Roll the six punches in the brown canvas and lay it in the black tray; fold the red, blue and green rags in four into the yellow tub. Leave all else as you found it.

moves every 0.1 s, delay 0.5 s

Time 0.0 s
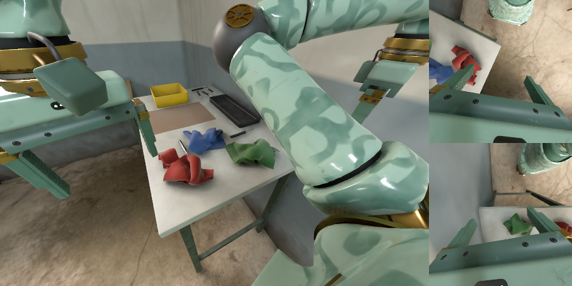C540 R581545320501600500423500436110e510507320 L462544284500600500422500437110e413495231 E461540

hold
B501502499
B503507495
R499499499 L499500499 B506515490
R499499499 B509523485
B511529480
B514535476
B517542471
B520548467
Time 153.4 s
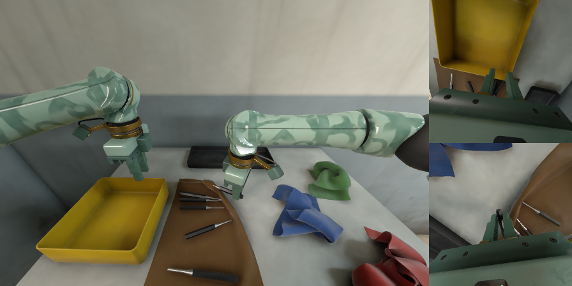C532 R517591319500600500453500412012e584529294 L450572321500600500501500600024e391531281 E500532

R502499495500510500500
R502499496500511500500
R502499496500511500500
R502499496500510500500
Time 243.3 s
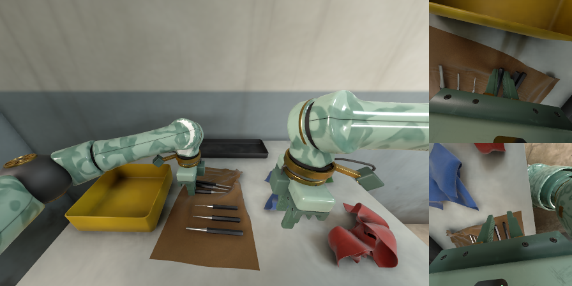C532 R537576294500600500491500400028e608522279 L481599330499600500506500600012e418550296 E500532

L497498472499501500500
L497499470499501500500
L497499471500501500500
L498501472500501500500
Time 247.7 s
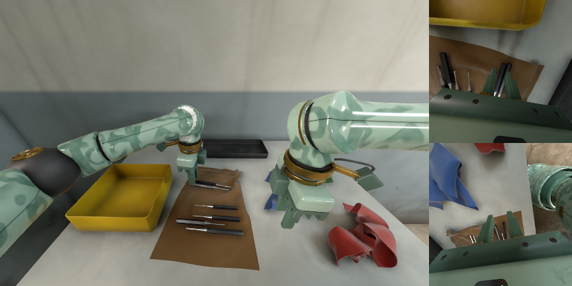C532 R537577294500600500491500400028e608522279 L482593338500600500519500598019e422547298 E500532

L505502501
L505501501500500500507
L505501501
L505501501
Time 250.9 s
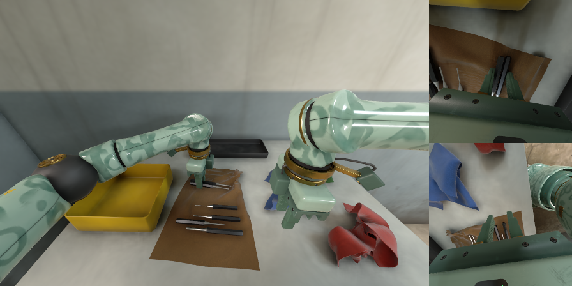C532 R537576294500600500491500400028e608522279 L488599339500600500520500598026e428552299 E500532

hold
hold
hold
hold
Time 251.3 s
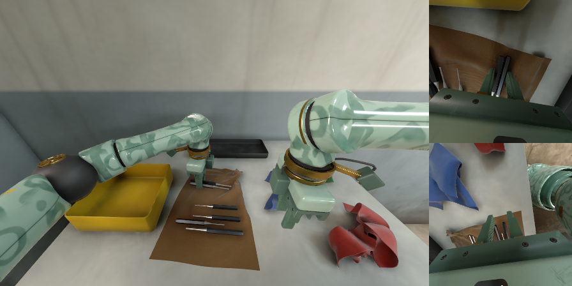C532 R537576294500600500491500400028e608522279 L488599339500600500520500598026e428552299 E500532

hold
hold
hold
hold
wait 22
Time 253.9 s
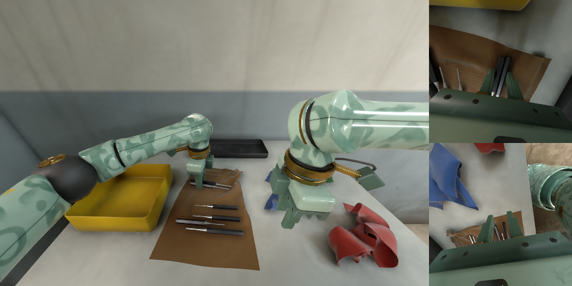C532 R537576294500600500491500400028e608522279 L488599339500600500520500598025e428552299 E500532

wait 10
L499496499
L499493499
L498488499
L496484497
L495487489500498500500
L496493482500497500500
L496497477500497500500
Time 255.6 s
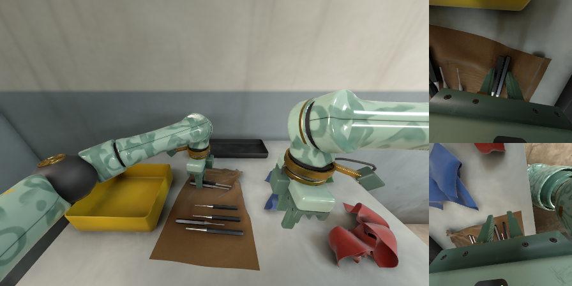C532 R537576294500600500491500400028e608522279 L488599339500600500520500598025e428551299 E500532

L496498475500497500500
L495498474499497500500
L495499474499497500500
L496499474500497499500
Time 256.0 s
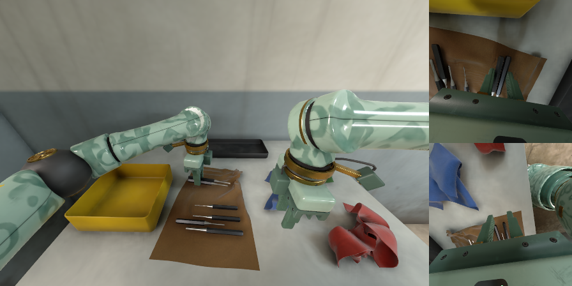C532 R537576294500600500491500400028e608522279 L486594337500600500519500598025e426548298 E500532

L496499475500497500500
L496499477499497500500
L497500480499497500500
L498502487
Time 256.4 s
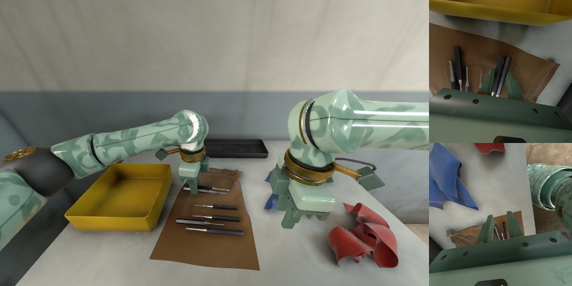C532 R537576294500600500491499400028e608522279 L484593327500600500514500599025e419546297 E500532

L499503493
L500502496
hold
hold
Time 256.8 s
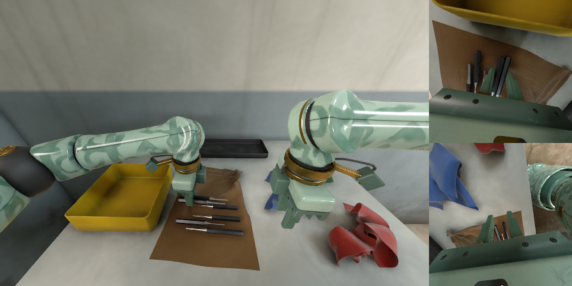C532 R537576294500600500491500400028e608522279 L483594317500600500510500600025e414545295 E500532

hold
hold
hold
hold
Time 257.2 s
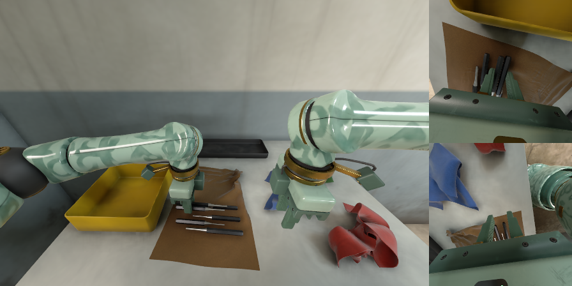C532 R537576294500600500491499400028e608522279 L482595313500600500508500600025e412545295 E500532

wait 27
L500500500
L499501500
L499503500
L499504500
L499505500
L500505500
L500504500
L500503499
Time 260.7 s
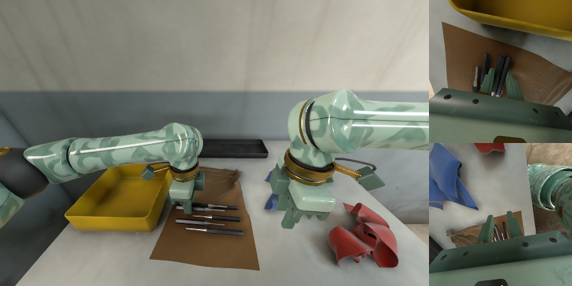C532 R537576294500600500491500400028e608522279 L482595313500600500508500600025e412545295 E500532

L500502499
hold
hold
hold
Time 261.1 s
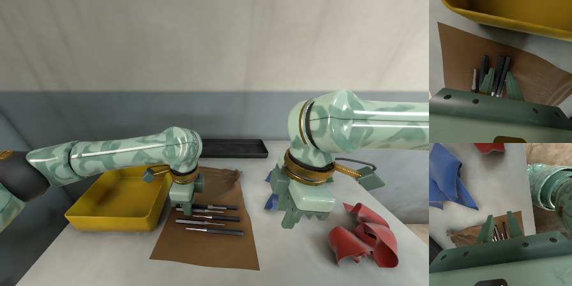C532 R537576294500600500491500400028e608522279 L482598314500600500508500600025e412547295 E500532

hold
L500499499500500500504
hold
hold
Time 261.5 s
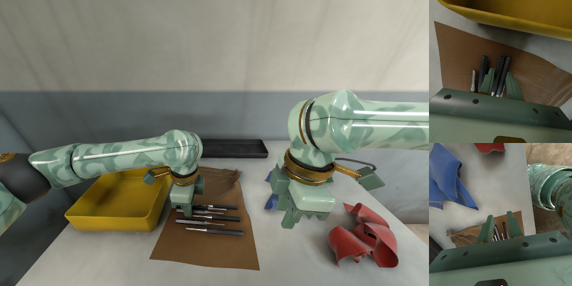C532 R537576294500600500491500400028e608522279 L482599314500600500508500600025e412548295 E500532

hold
hold
hold
L500495500
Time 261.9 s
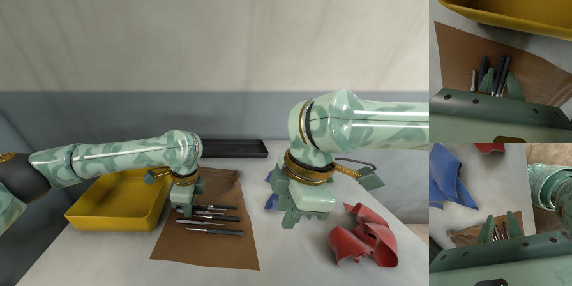C532 R537576294500600500491500400028e608522279 L482599314500600500508500600029e412548295 E500532

L500491500500500500506
L501485499
L505482498500500500526
L516487495e513493504
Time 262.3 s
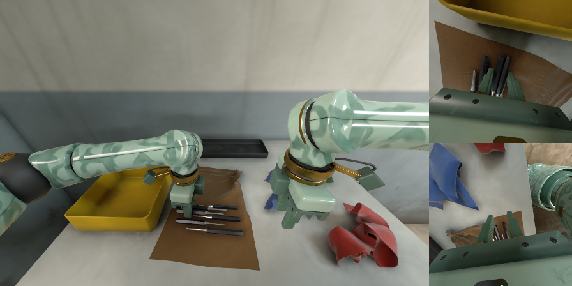C532 R537576294500600500491500400028e608522279 L482599314500600500508500600029e412548295 E500532

L526494492500500500527
L531498490
L531499490500500500515
L525501492
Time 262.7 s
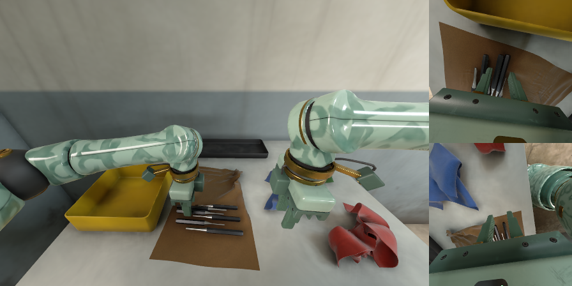C532 R537576294500600500491500400028e608522279 L482595314500600500508500600035e412545295 E500532

L519504493
L511507496
L504508498
L500505499
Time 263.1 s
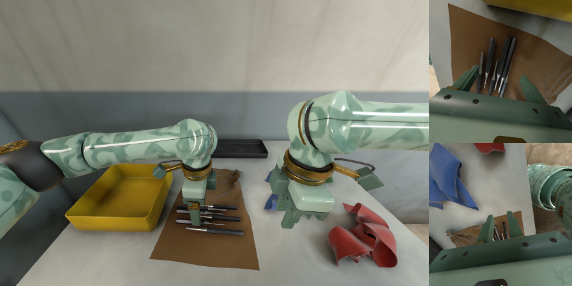C532 R537576294500600500491500400028e608522279 L491592311500600500509500600089e420543297 E500532

hold
hold
hold
L500501500
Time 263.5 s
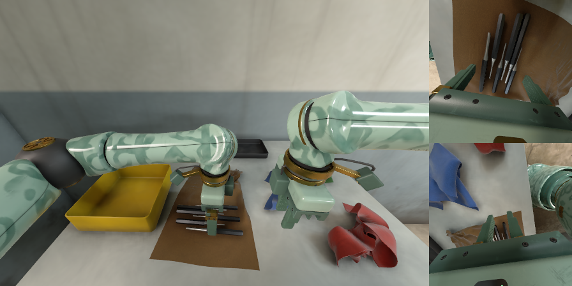C532 R537576294500600500491500400028e608522279 L500594308500600500508500600103e428543299 E500532

L500503500
L500505500501500500500
L499505500
L499505500
L500505500
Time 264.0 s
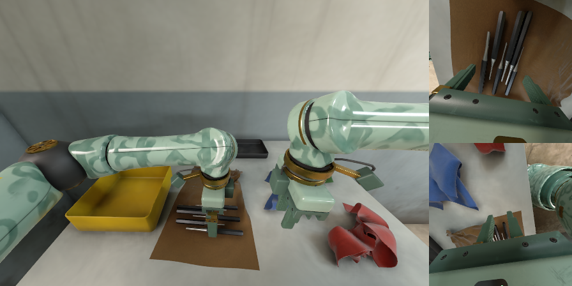C532 R537576294500600500491500400028e608522279 L500596308500600500508500600103e428544299 E500532

L500505500
hold
hold
L500499500500500500497
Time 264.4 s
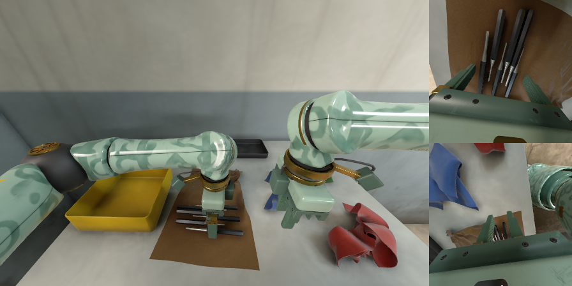C532 R537576294500600500491500400028e608522279 L500598308500600500508500600103e428545299 E500532

L500500500500500500496
L500500499
L500499499500500500497
hold
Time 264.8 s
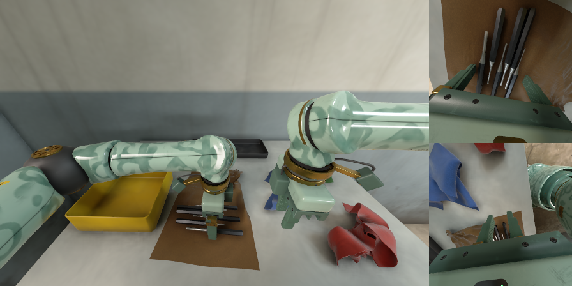C532 R537576294500600500491500400028e608522279 L500600309500600500508500600103e428547299 E500532

hold
L500500499500500500497
hold
L500500499500500500497
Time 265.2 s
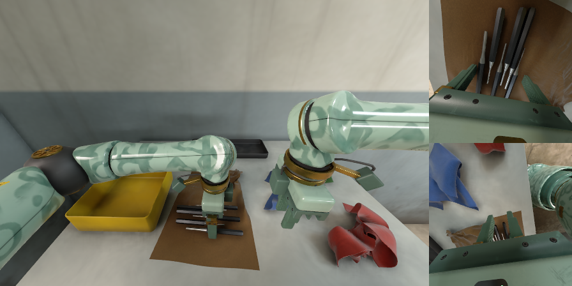C532 R537576294500600500491500400028e608522279 L500600309500600500508500600099e428547299 E500532

hold
L500499500500500500497
hold
L500499500500500500497
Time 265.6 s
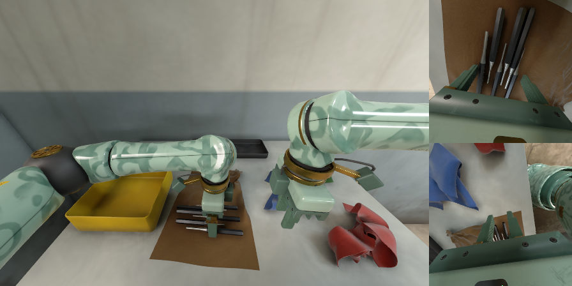C532 R537576294500600500491500400028e608522279 L500599309500600500508500600093e428547299 E500532

hold
L500500499501500500497
hold
L500499499500500500500
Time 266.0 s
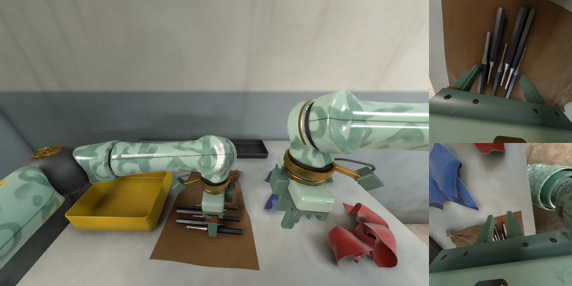C532 R537576294500600500491500400028e608522279 L500600309500600500508500600087e428547299 E500532

L500499500500500500497
hold
L500500499500500500497
hold
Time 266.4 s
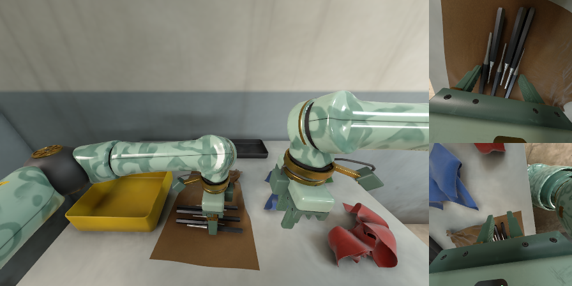C532 R537576294500600500491500400028e608522279 L500600309500600500508500600081e428547299 E500532

L499500499500500500497
hold
L500499500500500500497
hold
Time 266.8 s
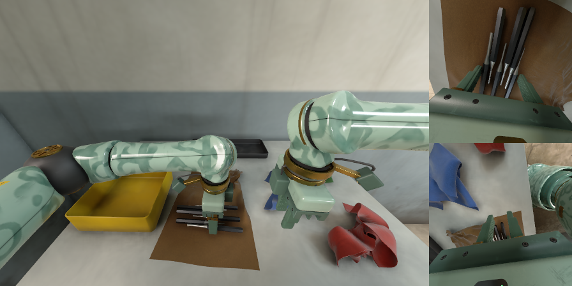C532 R537576294500600500491500400028e608522279 L500599309500600501508499600078e428547299 E500532

hold
hold
hold
hold
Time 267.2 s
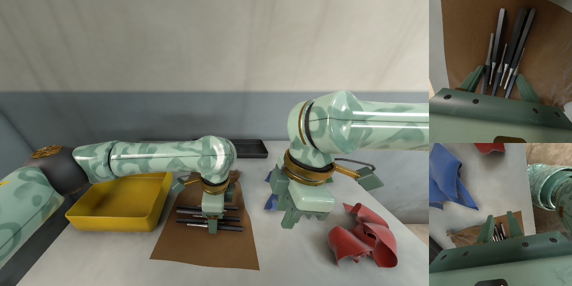C532 R537576294500600500491500400028e608522279 L500600309500600501508499600072e428547299 E500532

hold
L500500499500500500497
L500500499500500500496
hold
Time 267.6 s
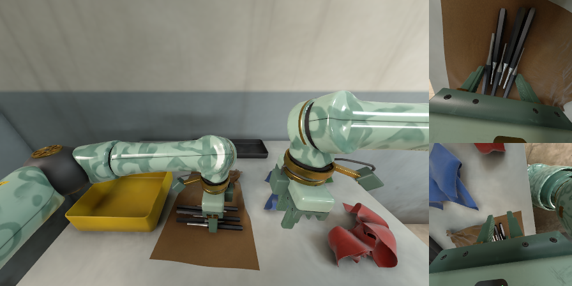C532 R537576294500600500491500400028e608522279 L500600309500600500508500600069e428547299 E500532

hold
L500499500500500500497
hold
hold
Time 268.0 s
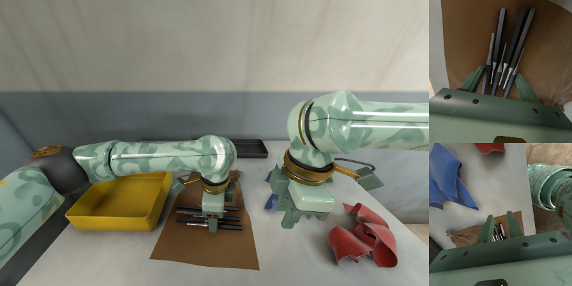C532 R537576294500600500491500400028e608522279 L500600309500600500508500600069e428547299 E500532

hold
hold
hold
hold
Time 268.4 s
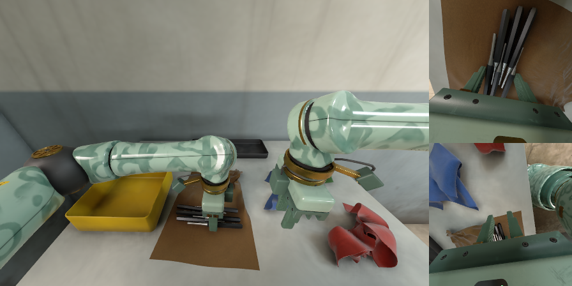C532 R537576294500600500491500400028e608522279 L500600309500600500508500600063e428547299 E500532

L500499499500500500509
hold
hold
hold
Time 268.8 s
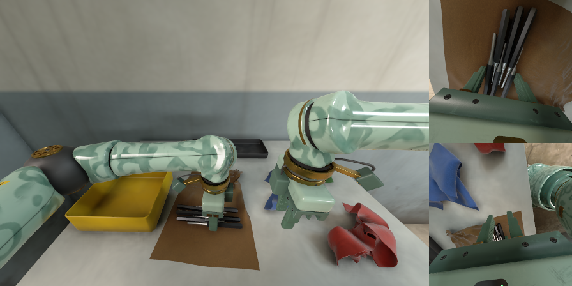C532 R537576294500600500491500400028e608522279 L500600309500600500508500600062e428547299 E500532

hold
hold
R497501498 L500496500
R493502496 L499491500
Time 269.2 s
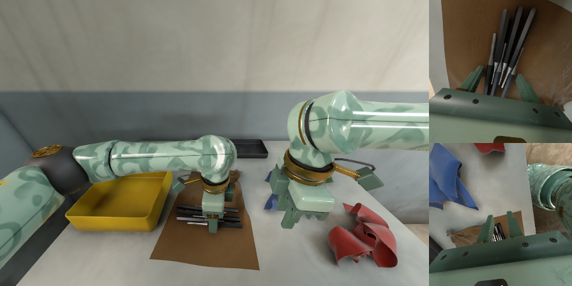C532 R537576294500600500491500400028e608522279 L500599309500600500508500600071e428547299 E500532

R487504493501500500500 L499486499
R482506491 L498482497500500500493
R478508489502500500500 L493486491e492492499
R475508489 L487492484501500500491e484496497
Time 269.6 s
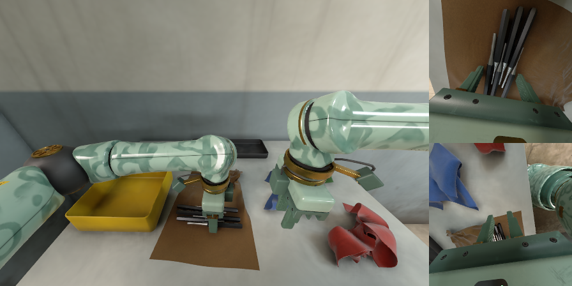C532 R537576294500600500491500400028e608522279 L500599309500600500508500600071e428547299 E500532

R473508488 L483497479e481498496
R473509487502500501500 L481500477501500500492
R474510487 L481503476501500500500
R475509488502499500500 L481502477501500500491
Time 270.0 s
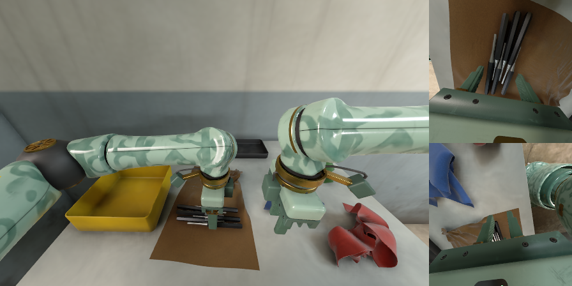C532 R532578291500600500491500400028e604521282 L500594308500600500509500600064e428542299 E500532

R477511489 L480502476501500500500
R480513490501500501500 L480502476501500500494
R488517494 L483502479
R495518497 L486501482501500501500
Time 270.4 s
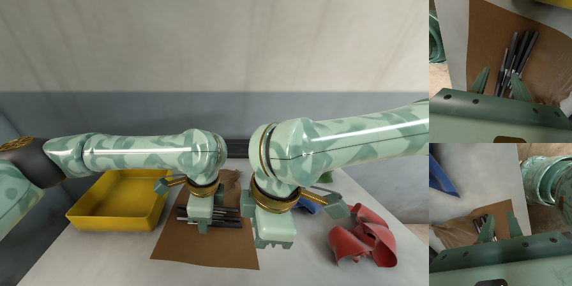C532 R521583287500600503491503400028e593520288 L493593300500600502509498600047e420541297 E500532

R499515499 L489501486
R500510499 L493500490
R500505499 L497500495
L499500498500501500497
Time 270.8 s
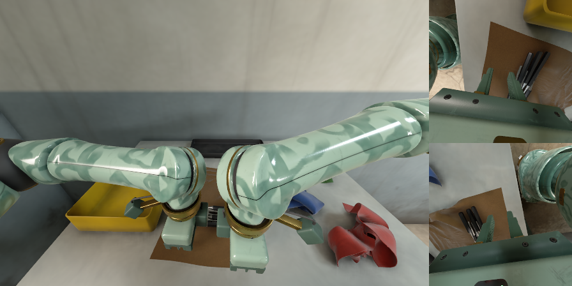C532 R511588282500600505491505401028e581521293 L484594290501600505508495600032e412541295 E500532

hold
L500500500500500500500
hold
hold
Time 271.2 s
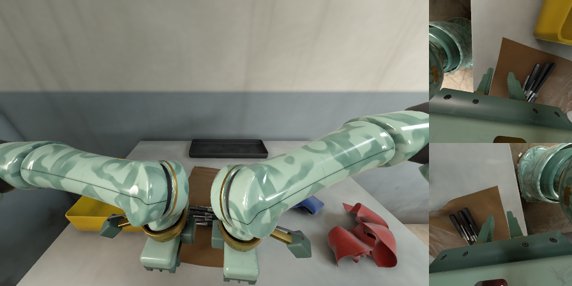C532 R510594281500600505491505401028e579525295 L479594285500600506508494599032e408539293 E500532

hold
R500501500 L500501499
R500504500 L500503499
R500507500 L500505499
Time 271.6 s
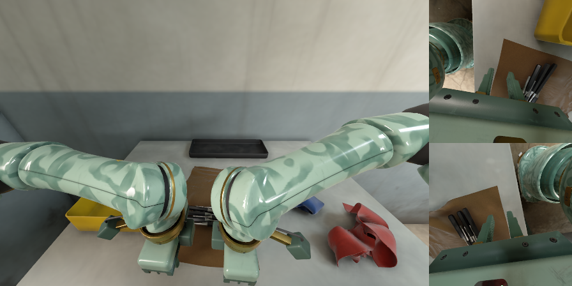C532 R510595281500600505491505401028e579526295 L479594284500600506509494599029e408540293 E500532

R500509499 L500507499
R500509499 L500509500
R500509499500500499500 L500509500
R500507500 L500507499
R500505500 L500504499
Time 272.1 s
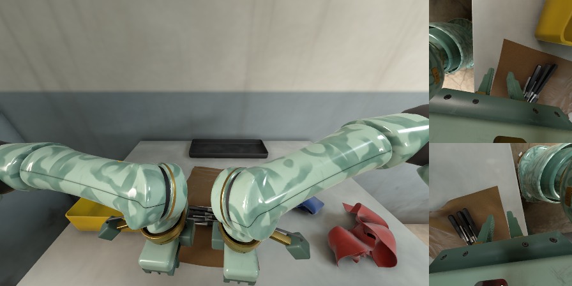C532 R510595282500600505491505401028e579526295 L479595284500600506509494599029e408540293 E500532

hold
hold
hold
R500500499 L500500500
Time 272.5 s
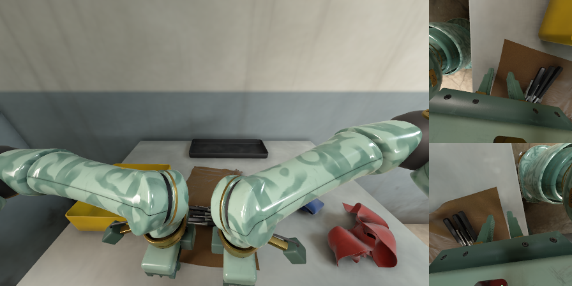C532 R510599281500600505491505401028e578529296 L479599284500600505509495599029e408543293 E500532

R501501499 L500501500
hold
R500501500 L500501499
R500501500 L500501499
R500502500 L500502500
R500502500501500500497 L500502501499500500496
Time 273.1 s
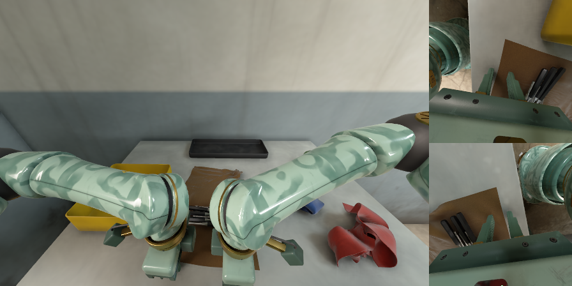C532 R510601282501600505491505401028e578530296 L479600284500600506509494599029e408544293 E500532

R500501501
R500501502500500500494 L500501503500500500494
R500501504 L500501503
R500501504501500500495 L500501504501500500495
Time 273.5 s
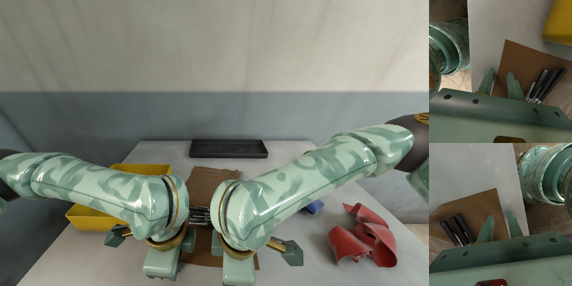C532 R510601282501600505491505401028e578530296 L479601284500600506509494599029e408545293 E500532

R500501504501500500500 L500501504
R501501503500500500494 L500501504501500500494
R501501503 L500501504
R501501503501500500497 L500501504501499500497
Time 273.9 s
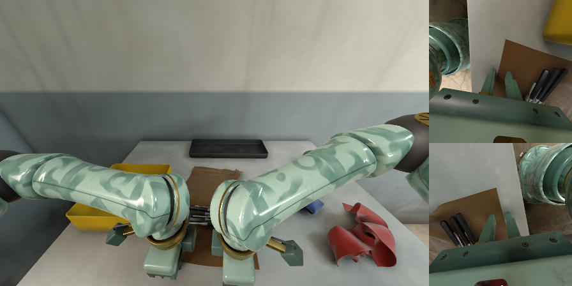C532 R510602282501600505491505400023e578530296 L479601284500600504509496600023e408545293 E500532

R500501503
R500501503500500500497 L500501503500500500497
R500501504 L500501503
R501501503500500500495 L500501502500500500495
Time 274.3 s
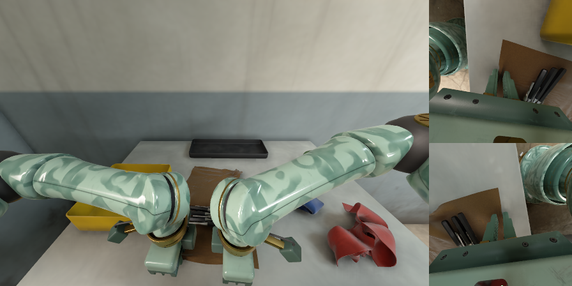C532 R510602283500600505491505400013e579531296 L479601285500600504509495599013e407545293 E500532

R501501502 L500501502
L500501502
hold
R500502500
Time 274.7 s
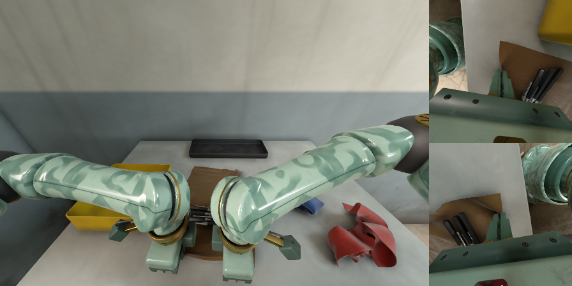C532 R510602284500600505491505401004e579531296 L479601287501600505509495599003e407545293 E500532

hold
hold
hold
Le501492500
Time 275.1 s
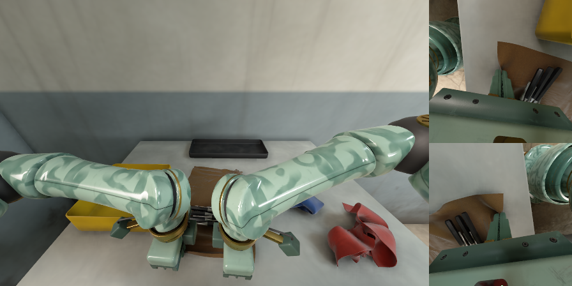C532 R510602285500600505491505401001e579531296 L480601288501600505509495599002e407545293 E500532

L500500500e502476500
Le504465499
Le506460497
Le508459495
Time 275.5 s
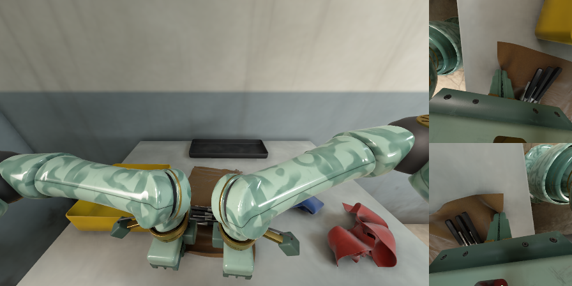C532 R510602285500600505491505401001e579531296 L480601288501600505509495599002e407546293 E500532

Le509461494
Le512462493
R500500500 L500499501e511469492
R500498501499500500500 L500496501499500500500
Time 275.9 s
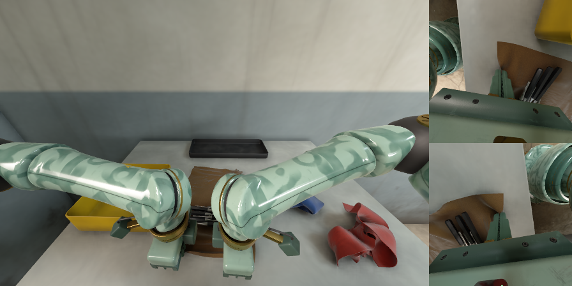C532 R510601285500600505491505401001e579531296 L480601287500600505509495599002e408536293 E500532

R500494501498500500500 L500492502498500500500
R501489502497500500500 L500488503497500500500
R501485504496500500500 L500486504496500501500
R501485506495500500500 L501485505495500501500
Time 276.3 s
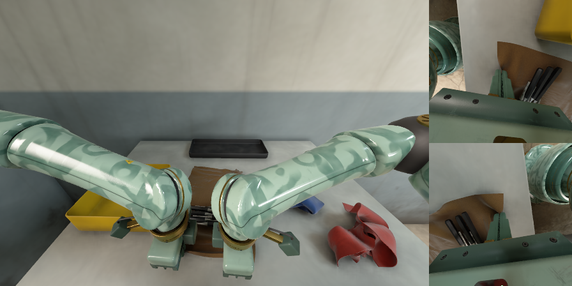C532 R510601285500600505491505401001e579531296 L480601287500600505509495599002e412519290 E500532

R501486507494500500500 L501486507494500501500
R501488509493500500500 L501488509493500501500
R501489510493500501500 L501489510493500501500
R501490510493500501500 L501490511493500501500
